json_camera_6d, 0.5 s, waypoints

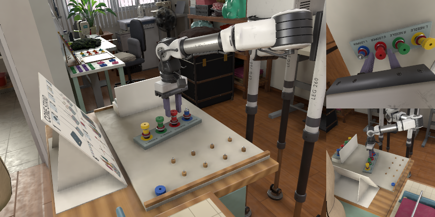R 37 10 932, 9 90 43, -80 32 -50, 38. Base. Camera 501, -10 -89 -44
{"arm": {"position": [0.037, 0.010, 0.932], "rotation": [0.589, 0.301, -0.750, -0.803, 0.323, -0.501], "gripper": 0.038}, "base": [0.000, 0.000, 0.000]}

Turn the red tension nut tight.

{"arm": {"position": [0.037, 0.010, 0.933], "rotation": [0.625, 0.285, -0.726, -0.775, 0.337, -0.535], "gripper": 0.000}, "base": [0.000, 0.000, 0.000]}
